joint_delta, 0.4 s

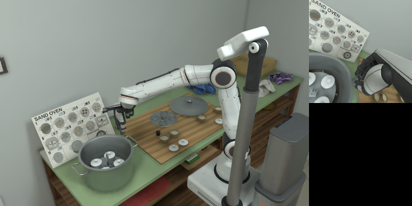R joints -41 9 105 -59 62 65, 562 291 232, 1 -1 -100, 94 -33 1, 11, tips 22 48 176, 34 82 178, 9 79 177, -14 61 80, -31 59 72. Torso joints 470. Base. Camera -504 925 1110, 67 -54 -51, -64 -77 -2

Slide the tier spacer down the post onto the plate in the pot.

R410577399482594533489t501511497i498494498m500495498r500500499l501500500 B500500500
